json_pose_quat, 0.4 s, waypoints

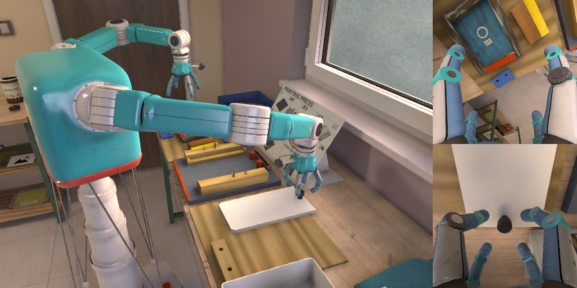R 547 -423 68, 0 0 -100, 87 49 0, 61, tips 0 -37 123, 37 0 123, 0 37 123, -37 0 123. L 470 211 236, 0 0 -100, 0 -100 0, 126, tips 0 73 123, 73 0 123, 0 -73 123, -73 0 123. Base. Camera -134 -1009 703, 46 75 -48, 84 -54 -3
{"right": {"position": [0.547, -0.423, 0.068], "rotation": [0.002, -0.503, -0.864, 0.000], "gripper": 0.061, "thumb": [0.000, -0.037, 0.123], "index": [0.037, 0.000, 0.123], "middle": [0.000, 0.037, 0.123], "ring": [-0.037, 0.000, 0.123]}, "left": {"position": [0.470, 0.211, 0.236], "rotation": [0.000, -1.000, 0.000, 0.001], "gripper": 0.126, "thumb": [0.000, 0.073, 0.123], "index": [0.073, 0.000, 0.123], "middle": [0.000, -0.073, 0.123], "ring": [-0.073, 0.000, 0.123]}, "base": [0.000, 0.000, 0.000]}

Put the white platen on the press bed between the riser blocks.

{"right": {"position": [0.547, -0.423, 0.045], "gripper": 0.047, "thumb": [0.000, -0.030, 0.123], "index": [0.030, 0.000, 0.123], "middle": [0.000, 0.030, 0.123], "ring": [-0.030, 0.000, 0.123]}}
